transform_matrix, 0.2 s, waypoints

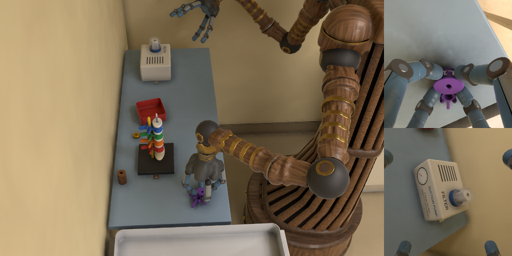R 646 -327 199, 63 59 -50, 73 -66 16, 195, tips 0 -110 179, 109 0 179, 0 109 179, -109 0 179. L 493 477 27, 4 8 -100, -96 -29 -6, 34, tips 0 26 177, 25 1 177, 2 -28 178, -29 3 179. Base. Camera 413 1451 1328, 9 -70 -71, -99 -12 0
right matrix: 0.240 0.735 0.634 0.646 0.468 -0.660 0.588 -0.327 0.851 0.155 -0.502 0.199; gripper: 0.195; thumb: 0.000 -0.110 0.179; index: 0.109 0.000 0.179; middle: 0.000 0.109 0.179; ring: -0.109 0.000 0.179
left matrix: 0.291 -0.956 0.041 0.493 -0.955 -0.287 0.077 0.477 -0.062 -0.061 -0.996 0.027; gripper: 0.034; thumb: 0.000 0.026 0.177; index: 0.025 0.001 0.177; middle: 0.002 -0.028 0.178; ring: -0.029 0.003 0.179
base: 0.000 0.000 0.000

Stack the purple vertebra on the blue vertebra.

right matrix: 0.240 0.735 0.634 0.646 0.467 -0.660 0.588 -0.327 0.851 0.155 -0.502 0.199
left matrix: 0.291 -0.956 0.040 0.493 -0.955 -0.287 0.077 0.477 -0.062 -0.061 -0.996 0.032; gripper: 0.020; thumb: 0.000 0.023 0.175; index: 0.019 0.000 0.174; middle: 0.000 -0.019 0.174; ring: -0.019 0.000 0.174
